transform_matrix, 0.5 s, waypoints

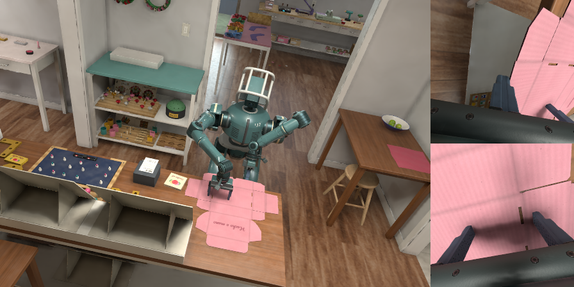R 572 -98 15, 1 0 -100, -1 -100 0, 100. L 390 52 6, 46 -2 -89, 89 0 46, 0. Base. Camera 1759 -165 1233, -80 0 -59, -12 98 16
right matrix: 1.000 -0.012 0.008 0.572 -0.012 -1.000 0.001 -0.098 0.008 -0.001 -1.000 0.015; gripper: 0.100
left matrix: 0.012 0.887 0.461 0.390 1.000 -0.005 -0.017 0.052 -0.013 0.461 -0.887 0.006; gripper: 0.000
base: 0.000 0.000 0.000

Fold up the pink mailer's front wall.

right matrix: 1.000 -0.011 -0.001 0.572 -0.011 -1.000 0.008 -0.098 -0.001 -0.008 -1.000 0.003
left matrix: 0.016 0.887 0.461 0.441 1.000 -0.008 -0.019 0.048 -0.014 0.461 -0.887 0.056
